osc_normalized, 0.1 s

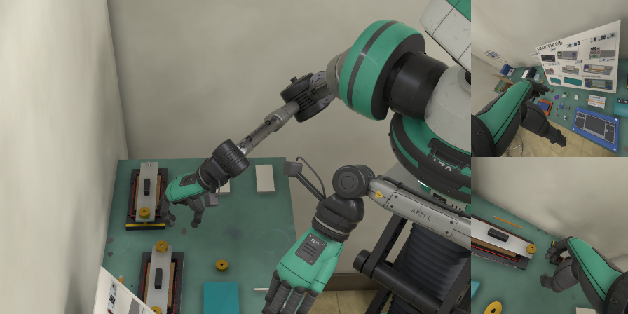R 362 -441 88, 2 -1 -100, 53 -85 1, 36, tips 14 21 124, 24 72 125, 6 73 125, -10 40 65, -22 39 57. L 490 -36 314, 0 0 -100, -100 0 0, 96, tips 15 12 123, 21 -106 124, 4 -106 125, -13 -107 122, -28 -104 102. Base. Camera 1017 325 1183, -54 -51 -67, -68 73 1

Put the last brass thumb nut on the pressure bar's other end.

[-0.026, 0.161, -0.002, 0.005, 0.006, -0.011, 0.24, 0.008, -0.003, 0.002, 0.000, 0.000, 0.000, 0.000, 0.000, 0.000, 0.000, 0.000, 0.000, -0.002, -0.001, 0.010, 0.000, 0.000, 0.000, 0.000, 0.000, 0.000, -1.00, 0.000, 0.000, 0.000, 0.000, 0.000, 0.000, 0.000, 0.000, 0.000, 0.000, 0.000, 0.000, 0.000, 0.000, 0.000, 0.000, 0.000, 0.000]
